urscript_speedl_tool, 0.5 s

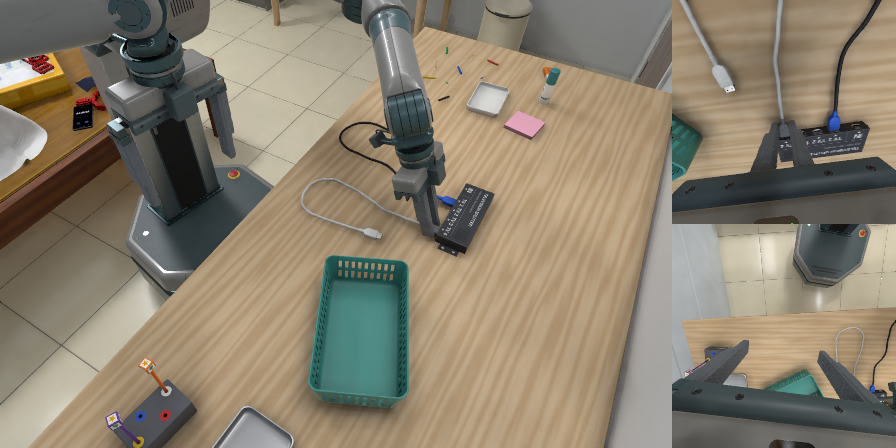R -217 487 512, 0 100 0, 68 0 74, 128. L 192 739 616, 27 95 -16, 51 0 86, 19. Camera 758, 0 77 64, 100 0 0

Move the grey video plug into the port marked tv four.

speedl(in_tool([-0.016, 0.034, 0.016, 0.00, -0.04, -0.04]), a=5) # right
rq_move(32) # right
speedl(in_tool([-0.003, 0.001, -0.003, 0.01, 0.00, 0.00]), a=5) # left
rq_move(186) # left
